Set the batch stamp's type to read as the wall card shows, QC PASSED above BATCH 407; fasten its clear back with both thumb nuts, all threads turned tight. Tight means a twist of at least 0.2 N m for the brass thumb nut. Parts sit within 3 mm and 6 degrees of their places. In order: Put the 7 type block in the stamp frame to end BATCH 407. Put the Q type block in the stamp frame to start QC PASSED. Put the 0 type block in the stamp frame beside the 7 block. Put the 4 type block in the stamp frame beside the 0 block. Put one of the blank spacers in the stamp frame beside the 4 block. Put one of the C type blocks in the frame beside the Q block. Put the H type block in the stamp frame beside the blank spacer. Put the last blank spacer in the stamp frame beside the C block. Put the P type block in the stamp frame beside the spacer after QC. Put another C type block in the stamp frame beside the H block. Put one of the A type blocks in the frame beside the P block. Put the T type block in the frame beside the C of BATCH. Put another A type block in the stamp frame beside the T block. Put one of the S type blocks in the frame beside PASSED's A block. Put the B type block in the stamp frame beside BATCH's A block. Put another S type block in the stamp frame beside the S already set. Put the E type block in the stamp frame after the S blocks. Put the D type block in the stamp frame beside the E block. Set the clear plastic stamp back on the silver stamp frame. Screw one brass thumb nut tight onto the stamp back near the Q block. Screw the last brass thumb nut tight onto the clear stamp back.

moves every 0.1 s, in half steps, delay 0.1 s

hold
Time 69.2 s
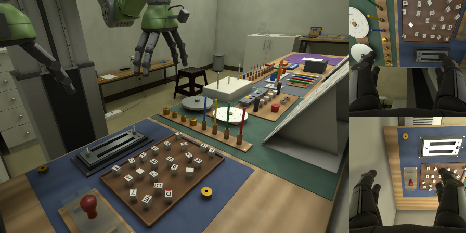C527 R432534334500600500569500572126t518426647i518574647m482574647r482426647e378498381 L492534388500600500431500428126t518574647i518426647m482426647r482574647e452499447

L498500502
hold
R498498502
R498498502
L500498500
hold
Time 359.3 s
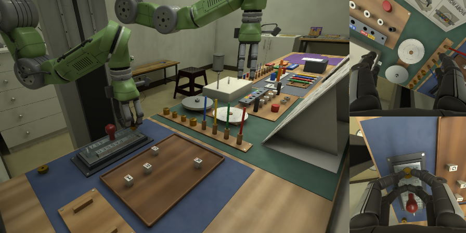C527 R463579387501600501563500422009t516488644i518514646m482504642r482495642e391540406 L562547422500600500474500403126t518574647i518426647m482426647r482574647e496506455

hold
hold
R498498502500500500500
hold
Rm500472480r500528481
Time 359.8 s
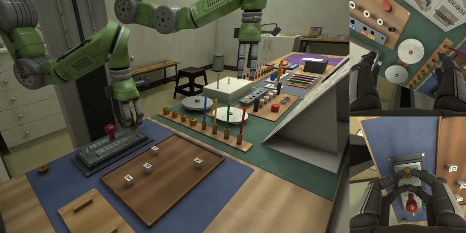C527 R463579387502600501564500423009t517489644i518514646m482504642r482495642e391540406 L562547422500600500474500403126t518574647i518426647m482426647r482574647e496506455

Rm500473480r500527481
Ri500461474
Rt501520489i500466479m500478485r500522485
Rt501508496i500482491m500496496r500505496
Rt501494501i500502499m500515503r500486503
Rt501490503i500508501m500521505r500480505
Rt501488503i500510501m500518505
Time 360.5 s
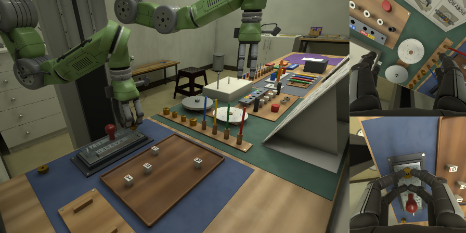C527 R463579387502600501564500423011t517486645i518514645m482511643r482489643e391540406 L562547422500600500474500403126t518574647i518426647m482426647r482574647e496506455

Rt501494501i500508501m500509502r500491502
R498500500i500503500
Rm500499500r500501500
Ri500499500m500499500
hold
Rm500499500r500501500
hold
Rt500499500i500502500m500501500r500499500
R496496500498504502500t500493500i500507500m500506500r500494500
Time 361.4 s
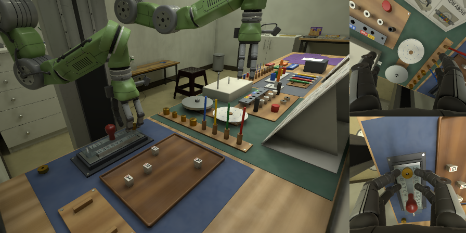C527 R463579387502600501564500423028t519478646i518522647m482523646r482477646e392540406 L562547422500600500474500403126t518574647i518426647m482426647r482574647e496506455

R492488498498506504500t500492500i500508500m500507500r500493500
R492474498
R494462498t500498500
R496454498
R496456496
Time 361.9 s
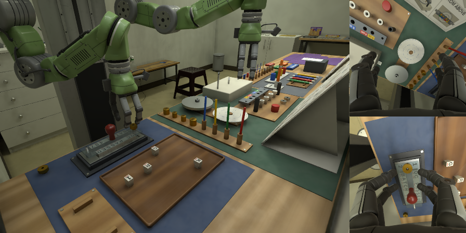C527 R462573386500600500562500421043t519470646i518530647m482530646r482470646e393538405 L562547422500600500474500403126t518574647i518426647m482426647r482574647e496506455

R489466484500498500500
R477482459500496500500
R466492431498494500500
R453496404498492502500
R446498390498490502500
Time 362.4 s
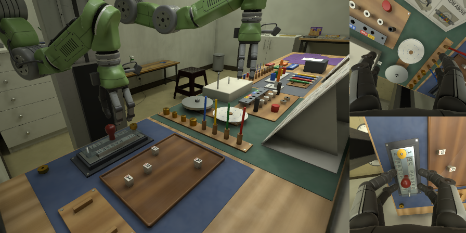C527 R458567379500600500564500423044t519470646i518530647m482530646r482470646e392532406 L562547422500600500474500403126t518574647i518426647m482426647r482574647e496506455

R442498384498490502500
R444498388498490502500
R449496400498490502500
R459496419498492502500
R474498447496494502500
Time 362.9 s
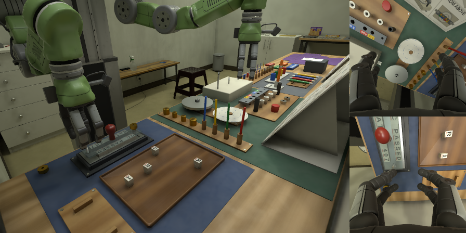C527 R445567351499600500570501429044t519470646i518530647m482530646r482470646e395530403 L562547422500600500474500403126t518574647i518426647m482426647r482574647e496506455

R485498473
R494498492
hold
hold
hold
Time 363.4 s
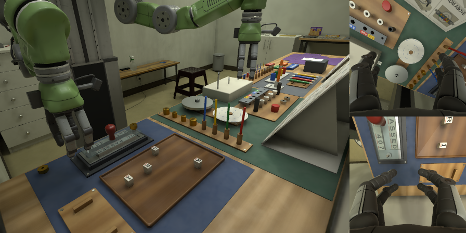C527 R441566343498600499572501430044t519470646i518530647m482530646r482470646e397529401 L562547422500600500474500403126t518574647i518426647m482426647r482574647e496506455

hold
hold
B499495492
B495485477
B491475460
B490470453
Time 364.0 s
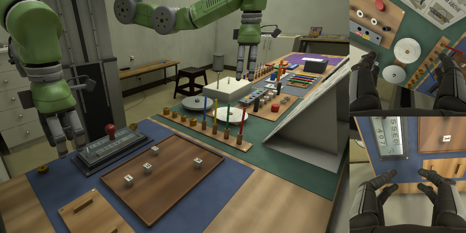C527 R435566342497600498569501428044t519470646i518530647m482530646r482470646e393529400 L559548415499600500470500405126t518574647i518426647m482426647r482574647e494506452

B491473457
B495483474
hold
hold
hold
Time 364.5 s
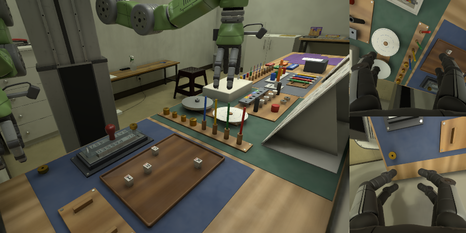C527 R411567336499600499561500421044t519470646i518530647m482530646r482470646e377529399 L542546396501600501461501408126t518574647i518426647m482426647r482574647e483506439

hold
hold
hold
hold
hold
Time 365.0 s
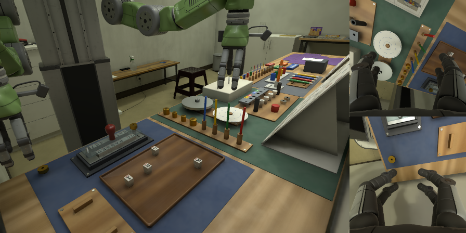C527 R414566337498600499561500421044t519470646i518530647m482530646r482470646e377529400 L544547398500600500461500408126t518574647i518426647m482426647r482574647e483506440

hold
hold
R502500502500494500500
R498500502500484500500
R498502500500460500500
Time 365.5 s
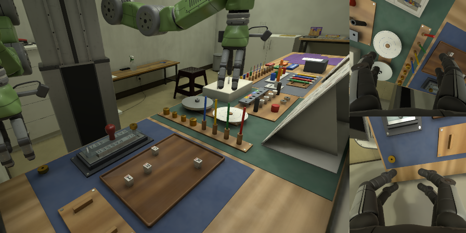C527 R414567337498600499564501423044t519470646i518530647m482530646r482470646e377529399 L544547398500600500461500408126t518574647i518426647m482426647r482574647e483506440

R500502500500434500500
R504504502500410500500
R508504506502396500500
R512506508502390500500
R512506512502388500500
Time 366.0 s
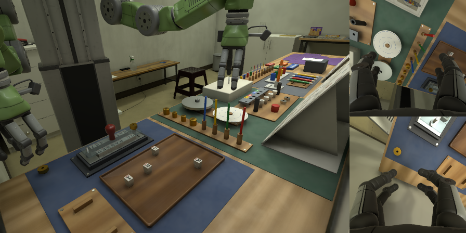C527 R415568337499600499598501482044t519470646i518530647m482530646r482470646e377528400 L544547397500600500461500408126t518574647i518426647m482426647r482574647e483506440

R509508516500386500500
R507506518500386500500
R507506520502388500500
R505508524502388500500
R501510526502386500500
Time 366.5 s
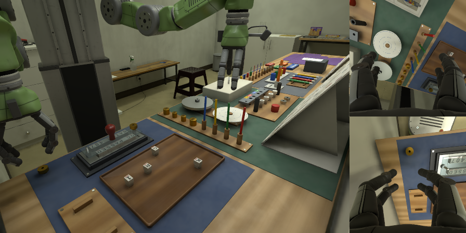C527 R418569341500600499575501567044t519470646i518530647m482530646r482470646e375525403 L544547397500600500461500408126t518574647i518426647m482426647r482574647e483506440

R499508528500386500500
R497508528500386500500
R493508530500388500500
R489508530502388500500
R485508528502386500500
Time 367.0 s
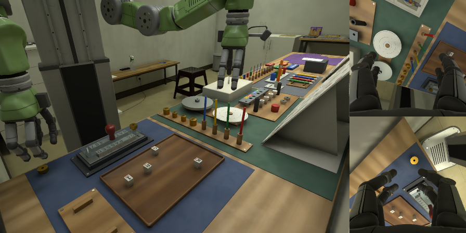C527 R418572348500600500474500597044t519470646i518530647m482530646r482470646e372522408 L544547397500600500461500408126t518574647i518426647m482426647r482574647e483506440

R483508523500386500500
R481508523500388500500
R477506521500388500500e483492523
R475506519500388500500e485502522
R478508513500392500500
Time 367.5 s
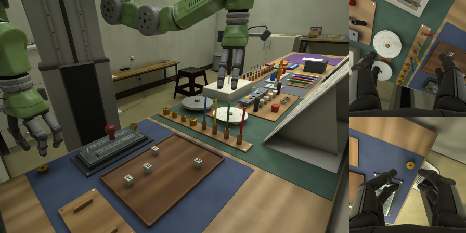C527 R413574354500600500404500530044t519470646i518530647m482530646r482470646e367518414 L544547397500600500461500408126t518574647i518426647m482426647r482574647e483506440

R478514511500400502500
R484522507500422500500
R488528504500448500500
R492534502500472500500
R496534502
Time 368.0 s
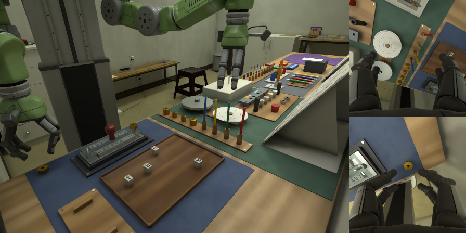C527 R409579356499600500408500462044t519470646i518530647m482530646r482470646e364518418 L544547397500600500461500408126t518574647i518426647m482426647r482574647e483506439

R498528502
R500518500
R498510502
R498504502
hold
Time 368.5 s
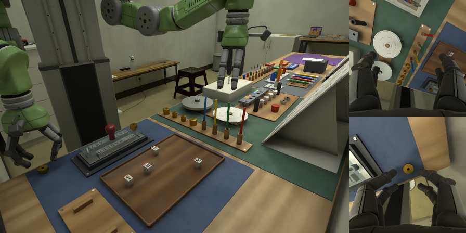C527 R409585356499600500408500460044t519470646i518530647m482530646r482470646e364520418 L544547397500600500461500408126t518574647i518426647m482426647r482574647e483506439

hold
R498512500t500503500i500497500m500497500r500502500
R498524500t500505500i500495500m500495500r500505500
R498528500t500505500
R498522500i500495499m500496499r500504499
R498514502t500511497i500483495m500483495r500516495
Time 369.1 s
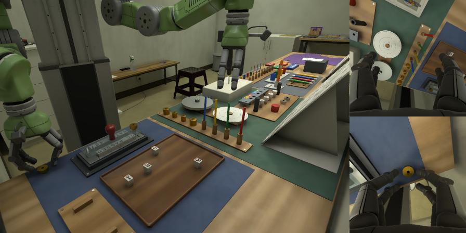C527 R409590356499600500408500460034t519475646i518525647m482526646r482474646e365521418 L544547397500600500461500408126t518574647i518426647m482426647r482574647e483506439

Rt500503499i500496499m500496499r500504499e498514502 Le500498500
Rt500497501i500504502m500504502r500497502
Ri500508503m500508503
Ri500505501
Rt500505500i500495500m500495500r500504500
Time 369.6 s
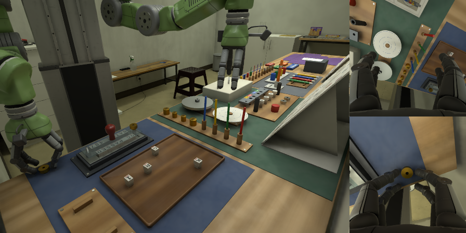C527 R409591356500600500408500460032t519476647i518524647m482523647r482477647e364523418 L544547397500600500461500408126t518574647i518426647m482426647r482574647e483506440

Rt500505500m500495500
Rt500505500m500495500r500505500
Rt500505500i500494500m500495500r500505500
Rt500501500i500498500m500499500r500501500
Rt500512495i500482492m500484493r500516493
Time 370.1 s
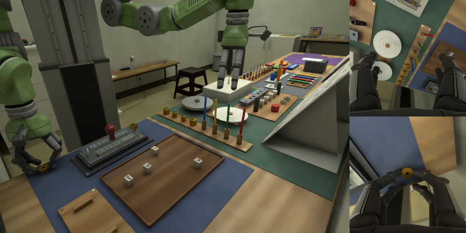C527 R409591356500600500408500460022t519481647i518519647m482517647r482483647e364523418 L544547397500600500461500408126t518574647i518426647m482426647r482574647e483506440

R498500502t500522489i500468483m500471484r500529485
Rt500527486i500463478m500468481r500532481
Rt500520491i500472486m500483490r500517490
Rt500506498i500490497m500496499r500504499
Rt500499500i500501500m500503501r500497501
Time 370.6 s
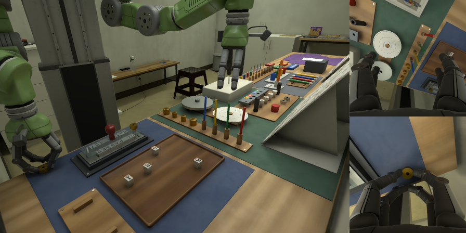C527 R409591356500600500408500460018t519483646i518517646m482505641r482495641e364523418 L544547397500600500461500408126t518574647i518426647m482426647r482574647e483506439

Rt500498500i500501500m500504501r500496501
Rt500498500i500502500m500504501r500496501
Rt500498500i500502500m500504501r500496501
Rt500498500r500497500
Rm500505501r500495501
